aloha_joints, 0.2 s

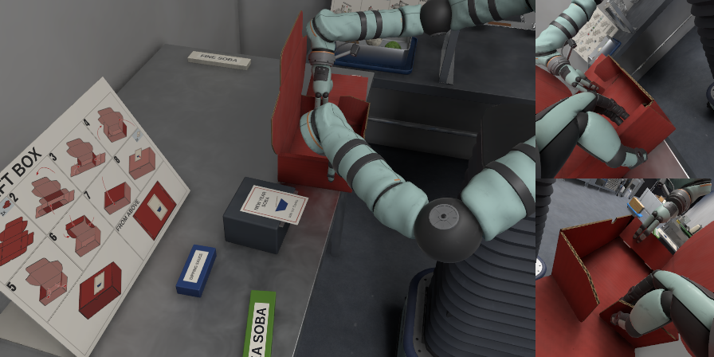R joints 58 30 -39 63 115 -94 -36, 544 -103 836, -6 0 -100, -5 100 0, 0, tips 13 30 103, 17 39 104, 3 40 103. L joints 50 48 -45 95 111 -77 -23, 476 126 854, -1 -2 -100, -7 100 -2, 46, tips 13 -11 104, 18 -69 105, 3 -70 106. Torso joints 244. Base. Camera 366 947 1556, 22 -71 -67, -96 -29 -1
[0.869, 0.839, -0.791, 1.650, 1.935, -1.336, -0.407, 0.57, 0.013, -0.011, 0.104, 0.018, -0.069, 0.105, 0.003, -0.070, 0.106, 1.017, 0.523, -0.677, 1.097, 2.009, -1.632, -0.628, 0.00, 0.013, 0.030, 0.103, 0.017, 0.039, 0.104, 0.003, 0.040, 0.103, 0.244, 0.000, 0.000, 0.000]

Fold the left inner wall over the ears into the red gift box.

[0.888, 0.836, -0.819, 1.645, 1.906, -1.356, -0.374, 0.55, 0.013, -0.011, 0.104, 0.017, -0.067, 0.105, 0.003, -0.068, 0.106, 1.010, 0.515, -0.678, 1.083, 2.002, -1.627, -0.645, 0.00, 0.019, 0.064, 0.083, 0.015, 0.017, 0.089, 0.005, 0.030, 0.097, 0.244, 0.000, 0.000, 0.000]
